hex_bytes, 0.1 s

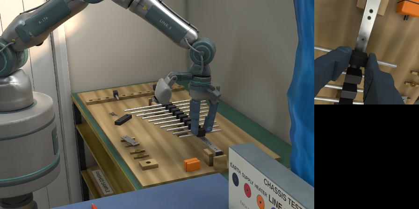R 94 620 1512, -10 99 -5, -94 -11 -33, 26. Base. Camera 707, -2 33 94, 100 5 0

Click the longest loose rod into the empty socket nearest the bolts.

800800800800800800967800800800
